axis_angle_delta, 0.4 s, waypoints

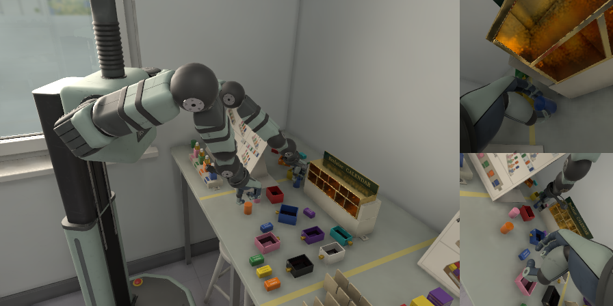R 447 -26 128, -1 -1 -100, 70 72 -1, 12, tips 14 22 91, 14 57 91, 6 37 63, -8 34 56. L 644 286 36, 0 0 -100, -58 -81 0, 28, tips 12 -19 105, 20 -59 106, 5 -60 106, -8 -33 56. Base. Camera 465 -818 708, -9 88 -46, 99 11 2

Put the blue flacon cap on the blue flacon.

right gripper: 1.2; thumb: 0.0 -0.1 0.0; index: 0.0 0.0 0.0; middle: 0.0 0.0 0.0; ring: 0.0 0.0 -0.1
left position: -0.1 0.1 0.2; gripper: 0.8; thumb: 0.1 -1.5 -0.4; index: -0.1 0.8 -0.2; middle: 0.0 0.8 -0.3; ring: 0.0 0.0 -0.3
base: 0.0 0.0 0.0
